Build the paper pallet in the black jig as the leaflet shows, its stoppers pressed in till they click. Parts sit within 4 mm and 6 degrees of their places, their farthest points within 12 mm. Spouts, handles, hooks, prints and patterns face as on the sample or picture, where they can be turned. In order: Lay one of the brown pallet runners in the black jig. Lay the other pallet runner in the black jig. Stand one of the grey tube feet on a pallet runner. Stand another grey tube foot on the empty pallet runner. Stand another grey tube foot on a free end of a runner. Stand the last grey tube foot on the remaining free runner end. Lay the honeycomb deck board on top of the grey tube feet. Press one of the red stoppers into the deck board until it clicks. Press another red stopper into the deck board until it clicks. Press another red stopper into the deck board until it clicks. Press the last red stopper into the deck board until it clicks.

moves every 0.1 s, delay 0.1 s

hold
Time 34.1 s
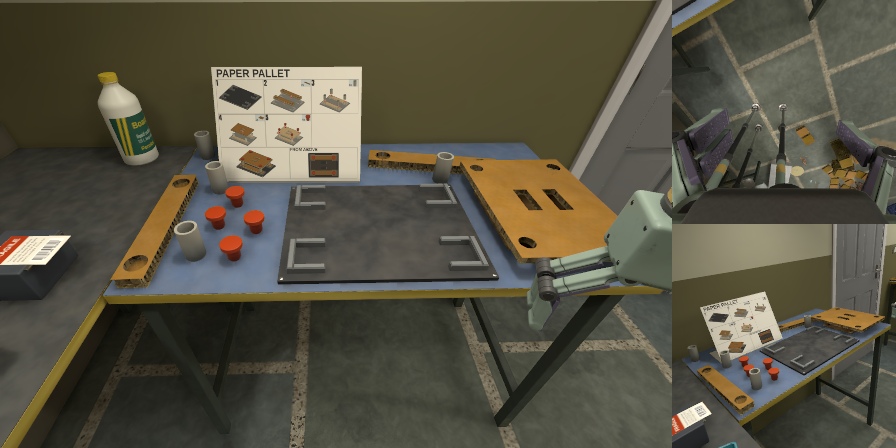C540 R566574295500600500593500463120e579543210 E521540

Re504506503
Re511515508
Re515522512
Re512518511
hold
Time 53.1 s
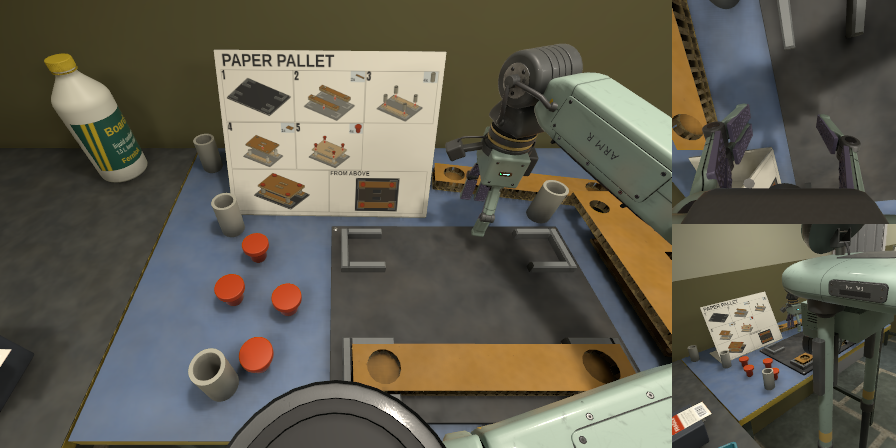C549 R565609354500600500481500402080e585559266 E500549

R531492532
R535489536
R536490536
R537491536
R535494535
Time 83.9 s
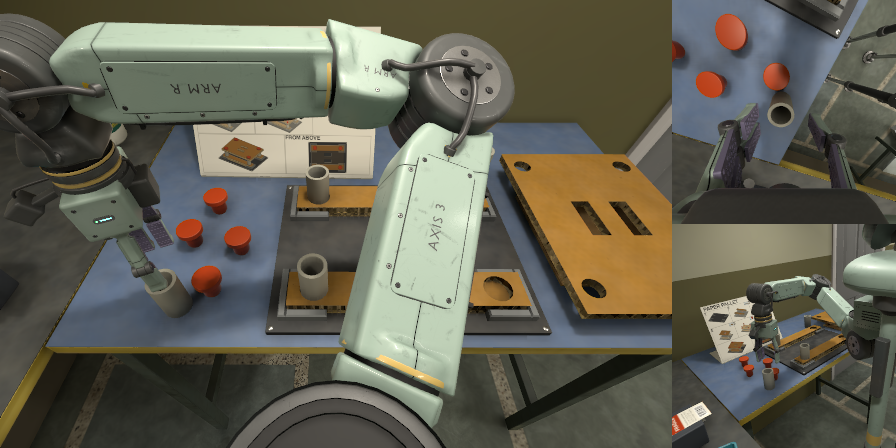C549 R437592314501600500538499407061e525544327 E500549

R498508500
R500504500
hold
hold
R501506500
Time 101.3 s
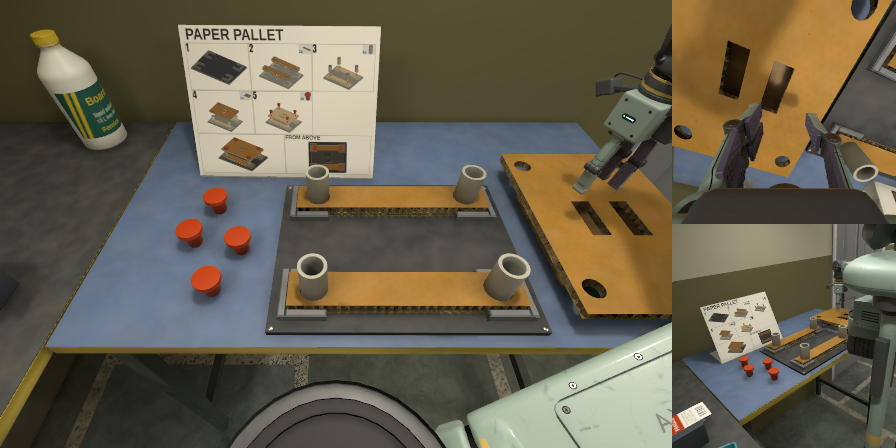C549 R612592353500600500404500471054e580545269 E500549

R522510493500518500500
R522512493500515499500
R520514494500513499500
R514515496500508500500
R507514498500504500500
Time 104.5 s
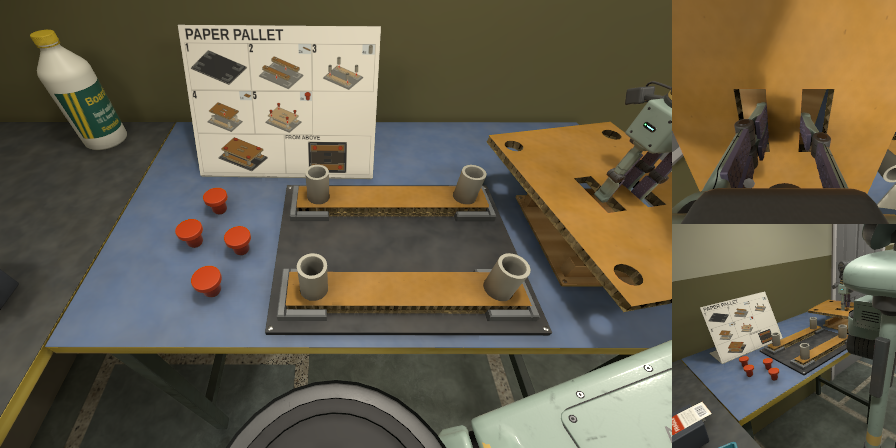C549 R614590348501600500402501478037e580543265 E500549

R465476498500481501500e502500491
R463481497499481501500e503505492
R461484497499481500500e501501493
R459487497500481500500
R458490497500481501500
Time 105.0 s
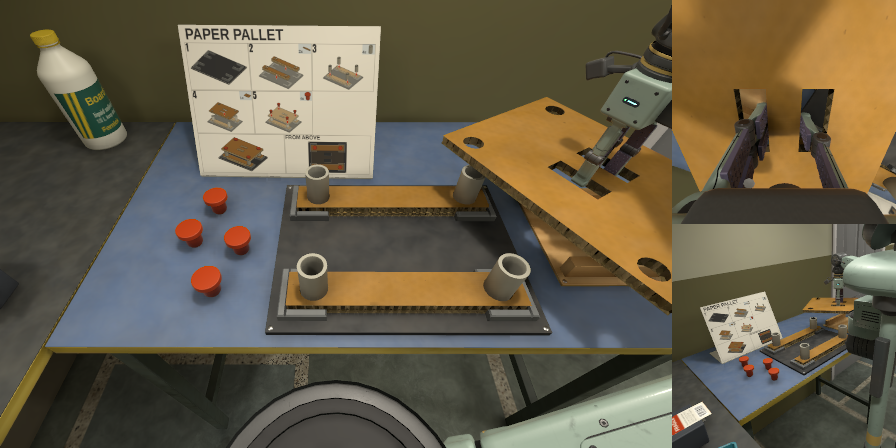C549 R596580347501600500414501449037e581543261 E500549

R457493497500481501500
R458496497499482501500
R457498497499481501500
R458500497500482501500
R457502497500481501500
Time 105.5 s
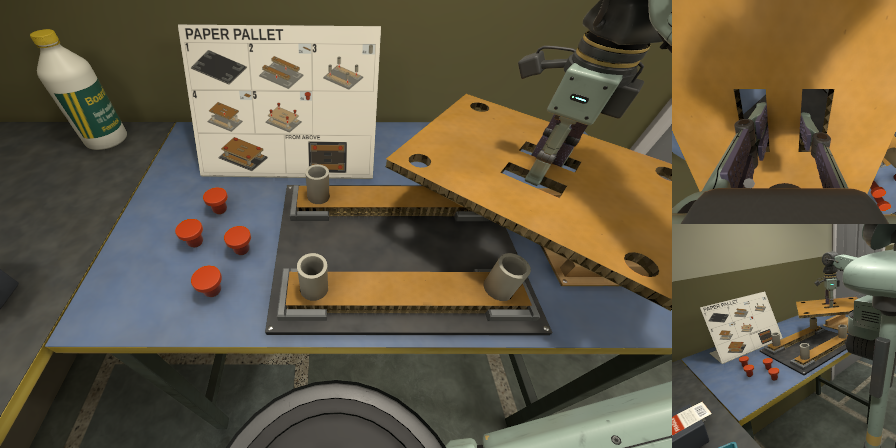C549 R571578346500600500439500421037e580541259 E500549

R458503497500481500500
R458505497500481500500
R458507497500481501500
R458508497500482501500
R459509497499482501500
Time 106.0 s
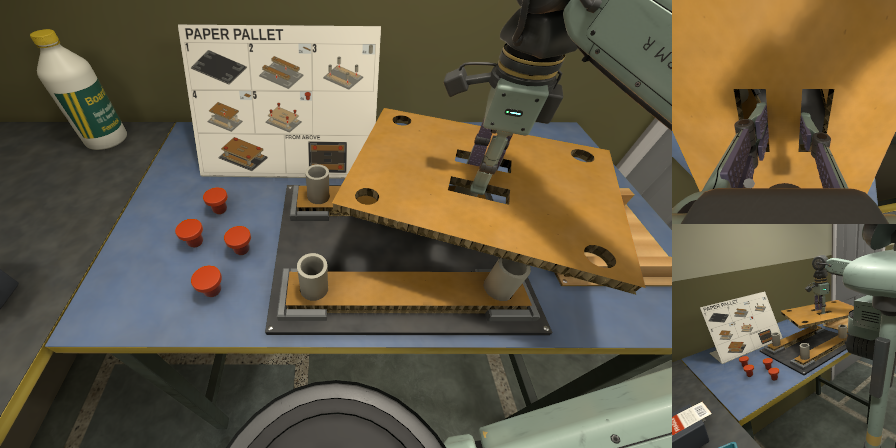C549 R549581344500600501469501405037e581543262 E500549

R460511497499482500500
R461513497500482500500
R464514497500486501500
R468515497500490501500
R479515498500494501500
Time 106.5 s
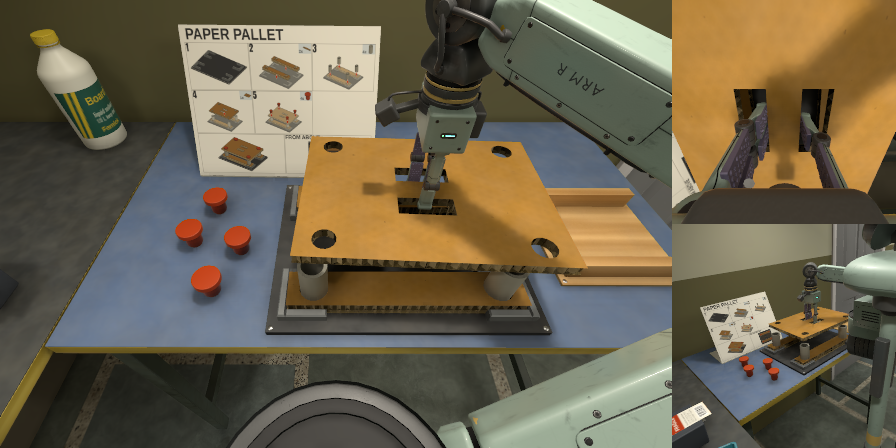C549 R530588343500600500496500400037e580545270 E500549

R489513499
R497508500500499500500
Re500498499
hold
hold
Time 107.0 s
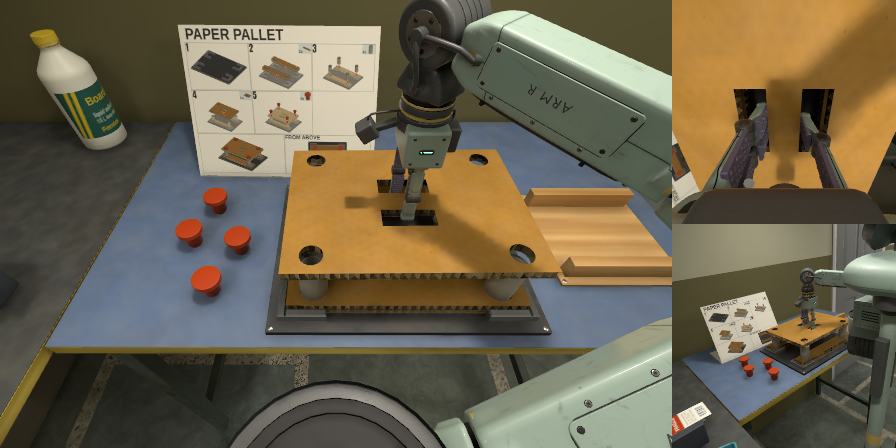C549 R527592342500600500499500400037e580547271 E500549

R500500500
R500502500
R500504500500501501500
R500505500
R500505500
R500506500
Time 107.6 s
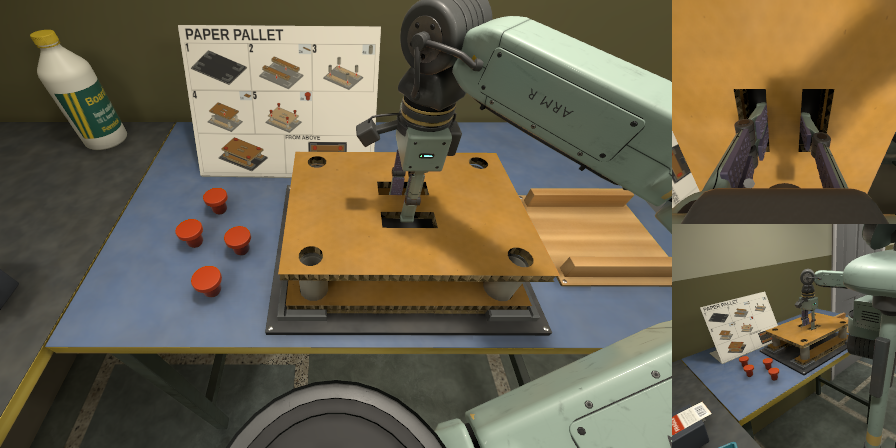C549 R527594342499600500498500400037e581547271 E500549

R500504500
R500502500
hold
hold
R500501500500500500516
hold
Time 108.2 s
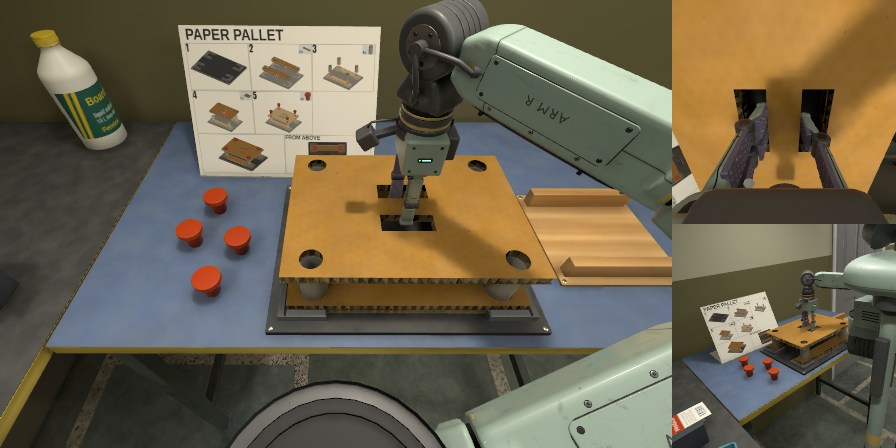C549 R527595343500600500498500400037e581548271 E500549

hold
hold
hold
hold
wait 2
R499489500
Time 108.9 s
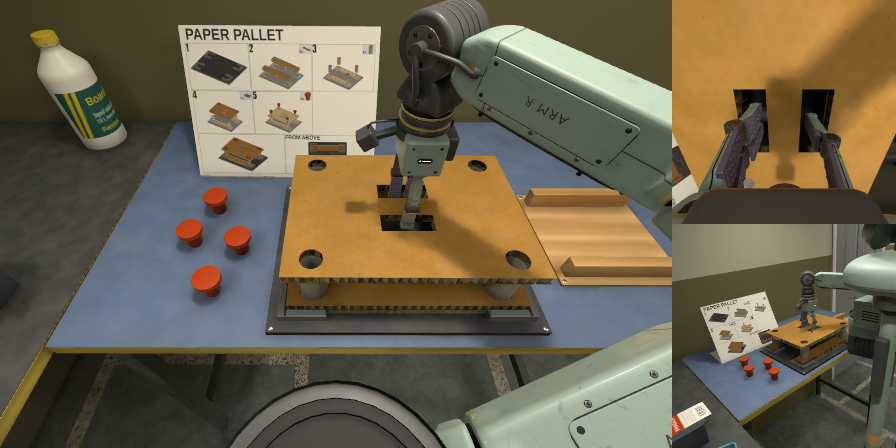C549 R527595343500600500498500400053e581548271 E500549

R494478500500500500510
R478472500
R462474500
R451481499
R444488499e479487534
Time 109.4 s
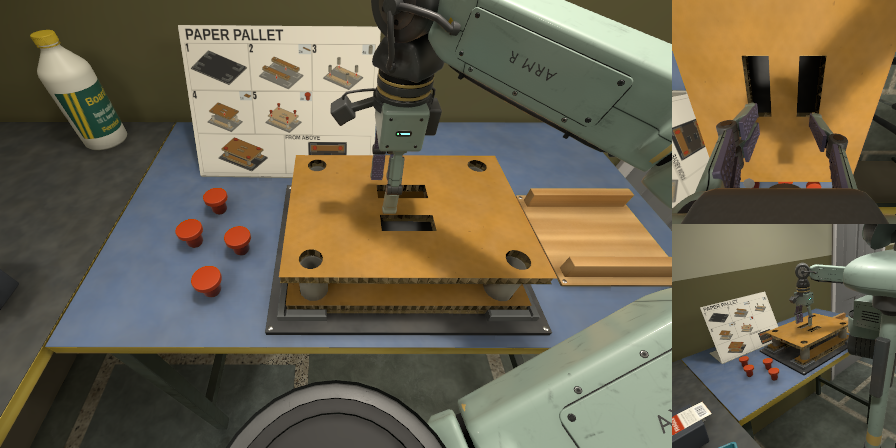C549 R514583343500600500498500400063e575540278 E500549

R442495499e478496540
R444500500e476499540
R444505500e474506544
R444508500e471505542
R444514500e468503539
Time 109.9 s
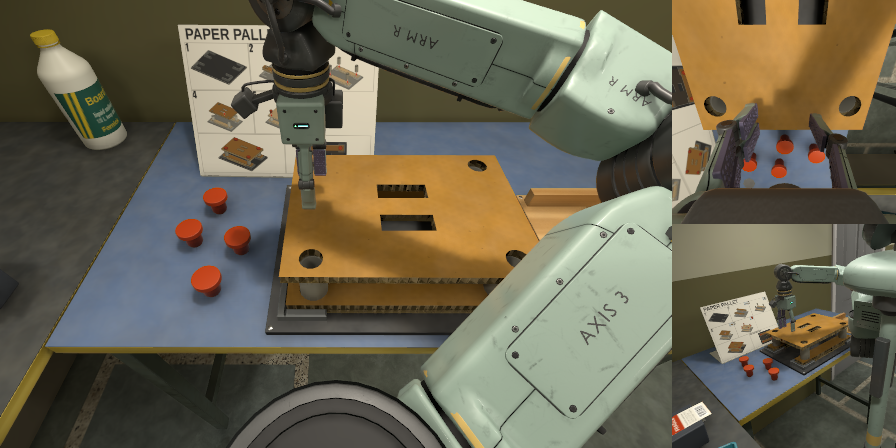C549 R487583343500600500498500400063e565539295 E500549

R446518499e467511540
R450523499e468516538
R454529500
R466531500
R476530500
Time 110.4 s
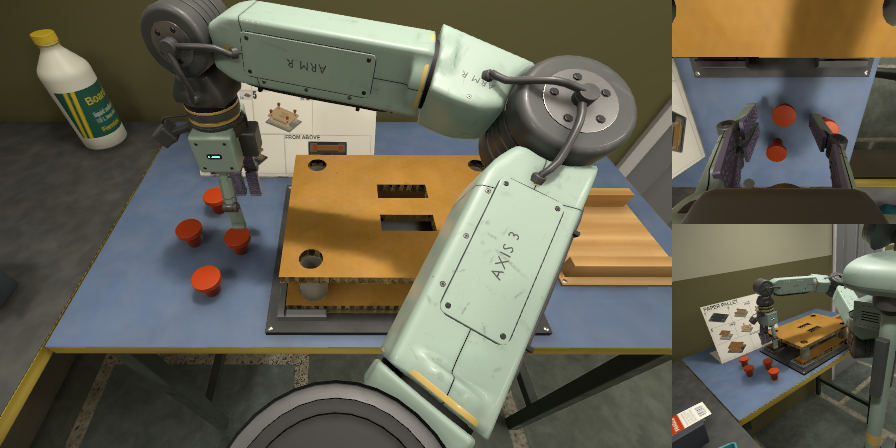C549 R460595342500600500498500400063e548543315 E500549

R487525500
R494519500
R500510500
R501503501500500500500
hold
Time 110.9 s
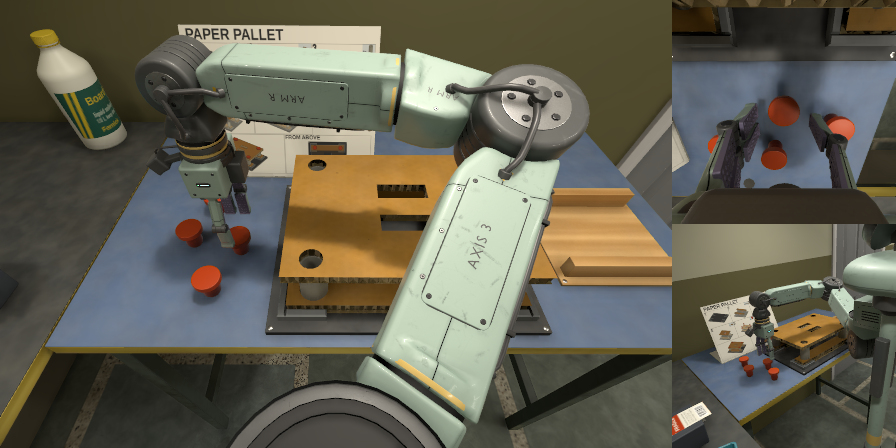C549 R456604343500600500498500400063e543547320 E500549

R500499500
hold
hold
R500504500
R500508500
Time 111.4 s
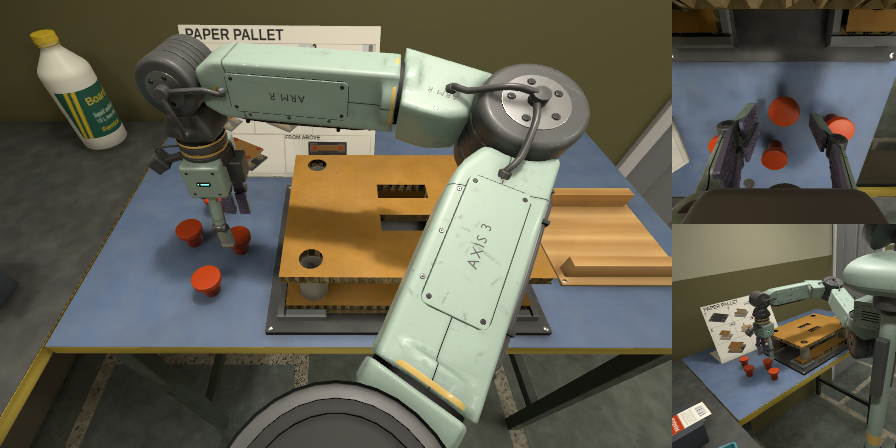C549 R456605343500600500498500400063e543547320 E500549

R500511500
R500512500
R500510500
R500507499501500500474
R499504499
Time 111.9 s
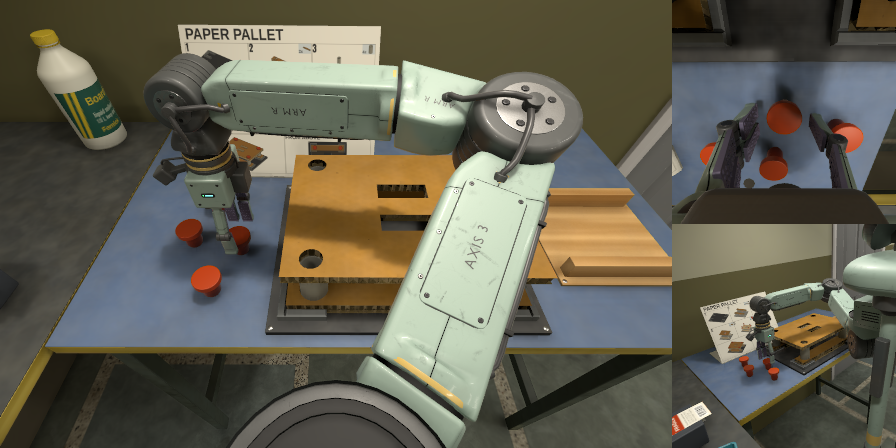C549 R456610342500600500498500400062e543549321 E500549

R500503500
hold
hold
hold
hold
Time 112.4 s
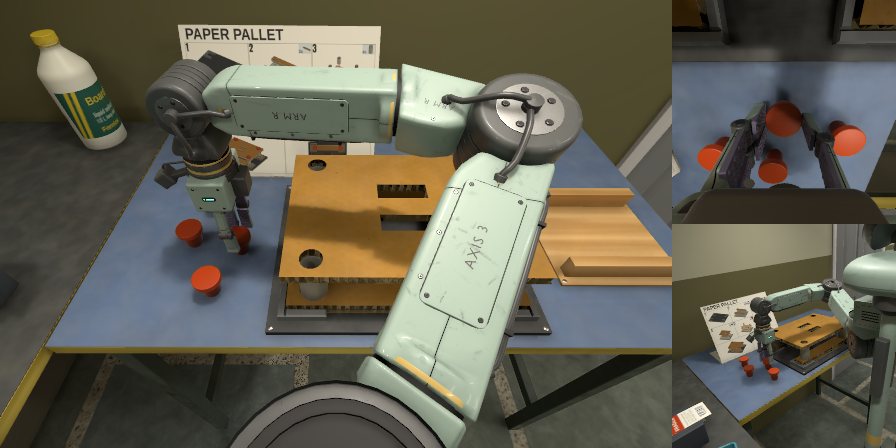C549 R456611342500600501498501400043e543549321 E500549

hold
R500500500500500500490
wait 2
R501488500
R503475499
R510461498
R517453496
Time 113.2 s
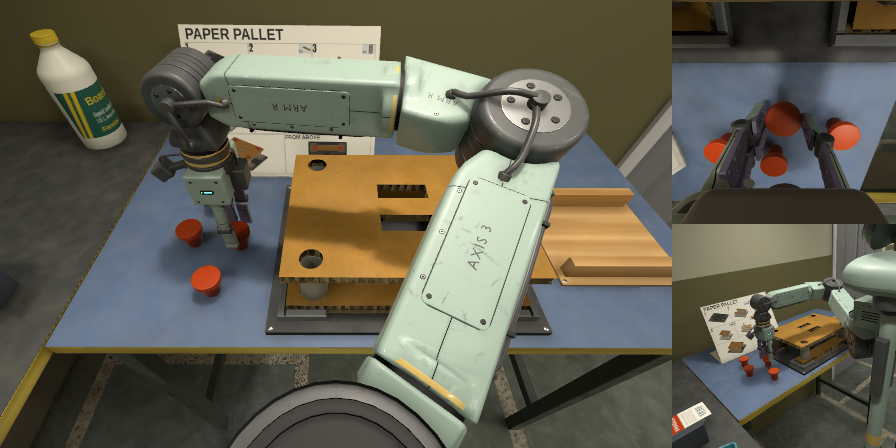C549 R456604342500600501498501400043e545546318 E500549

R524449494
R530452493499500500500
R537456492
R542461490
R545468489
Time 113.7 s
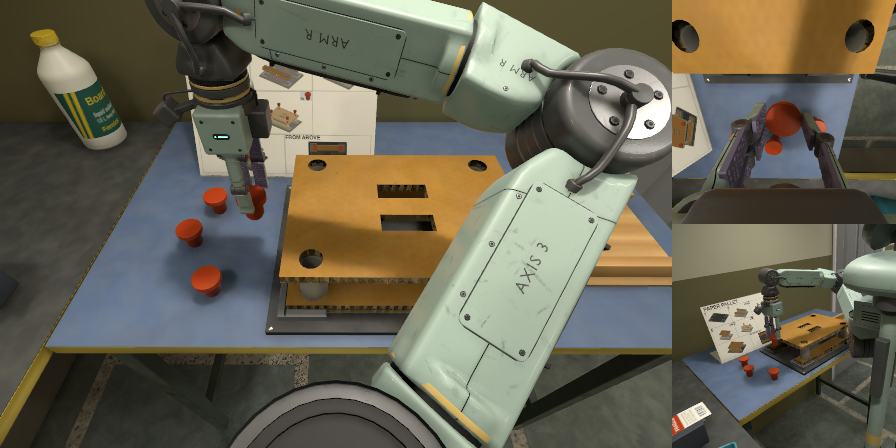C549 R472579339499600501498501400043e556539306 E500549

R549473488
R553479488
R554485487
R555489487e529502455
R556493487e526494445
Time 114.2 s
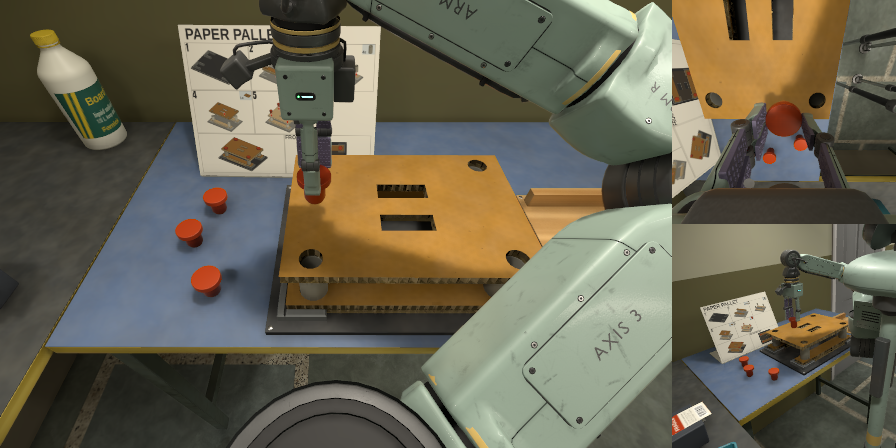C549 R495568333499600501498501400043e569542292 E500549

R556496487e523497445
R557500487e520502446
R557503487e516503446
R556506487e510500446
R555508487e506499447
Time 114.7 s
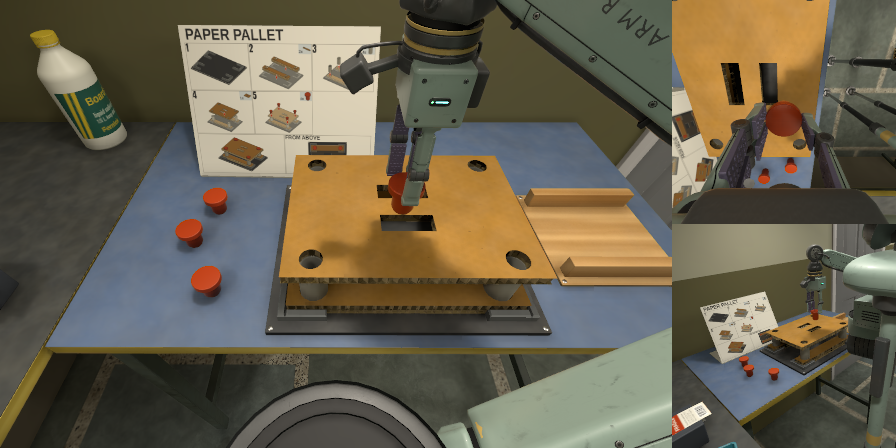C549 R524567325499600500498500400043e580542264 E500549

R555511487e504502452
R553513488e502504457
R551516488e500505461
R544517489e501509470
R537517491e500508476
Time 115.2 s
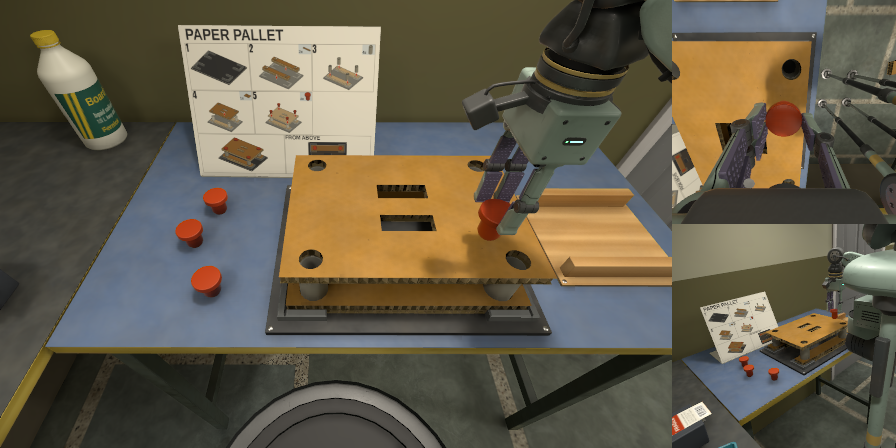C549 R555574318499600500498500400043e582545236 E500549

R522515495e497500484
R511513498e496496489
R503508500e498497495
Re499498498
R500500500500499500500
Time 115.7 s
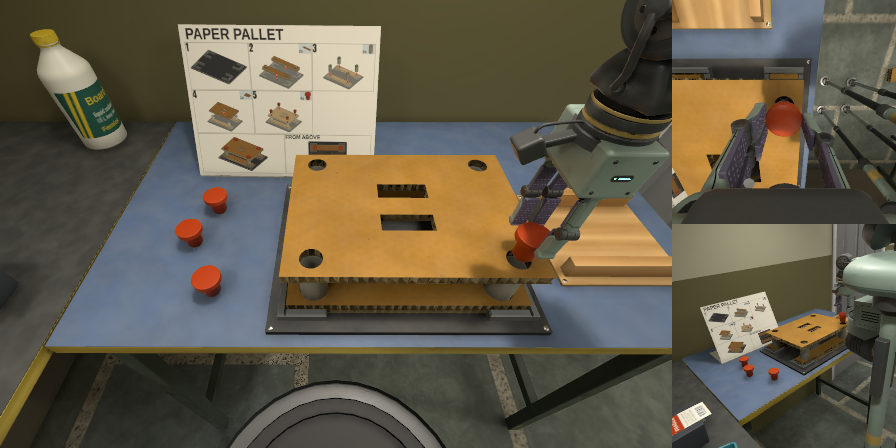C549 R563580316500600500498500400043e581544231 E500549

hold
hold
hold
R499502500
R499505500501500500500
R500506500
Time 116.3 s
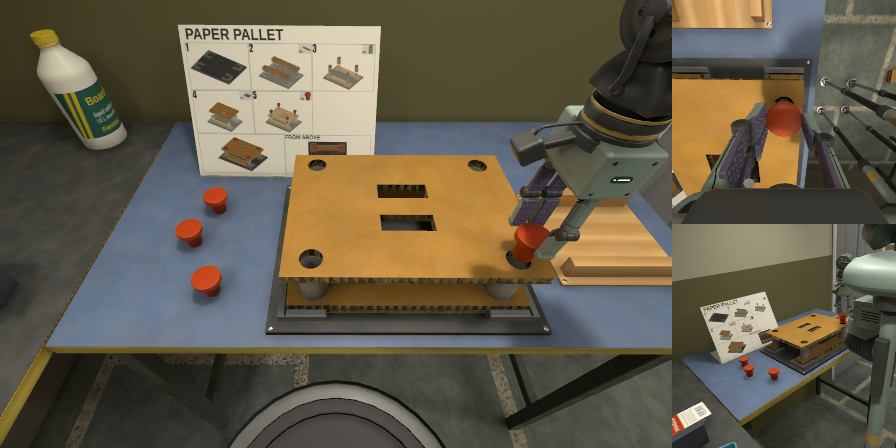C549 R563580316500600500499500400043e581545231 E500549

R500506500
R500506500
R500506500
R500506500
R500506500
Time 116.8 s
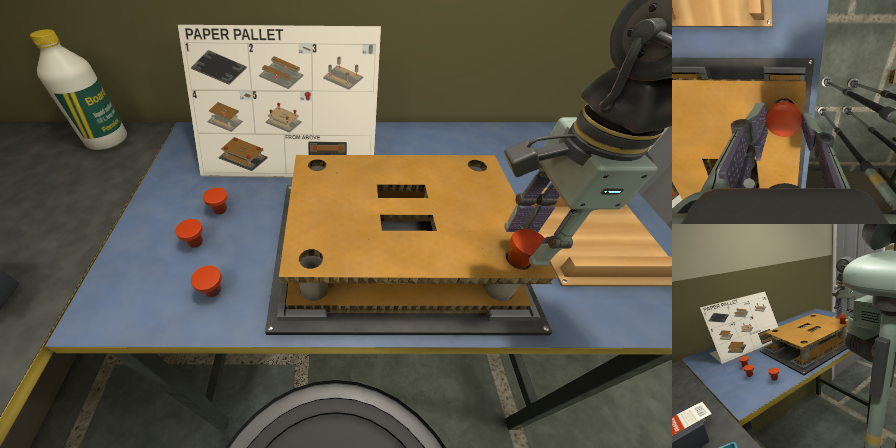C549 R563584316500600501499501400043e582547230 E500549

R500506500
R500506500
R500506500
R500506500
R500505500
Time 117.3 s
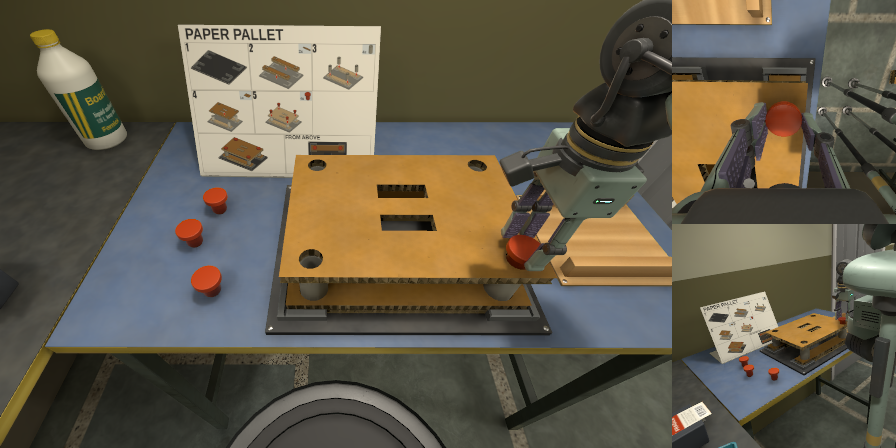C549 R563587316500600501499501400043e582548230 E500549

R500505500
R500506500
R500506500
R500506500
R500506500
